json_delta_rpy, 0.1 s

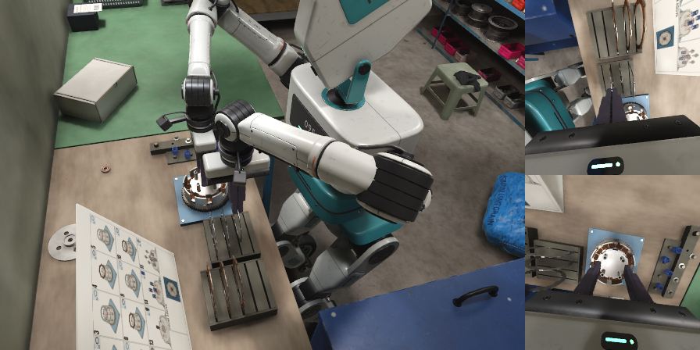R 397 -92 103, 3 0 -100, -14 -99 -1, 54. L 371 79 152, 0 0 -100, 99 -16 0, 1. Base. Camera 565 572 855, -31 -59 -74, -91 41 5

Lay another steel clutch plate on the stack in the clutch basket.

{"right": {"position": {"x": 3.0, "y": -0.7, "z": 20.6}, "rotation": {"roll": 0.1, "pitch": -3.2, "yaw": 1.4}}, "left": {"position": {"x": 1.1, "y": -0.3, "z": 22.3}, "rotation": {"roll": -0.3, "pitch": 0.1, "yaw": 0.5}, "grip": 0.00}}
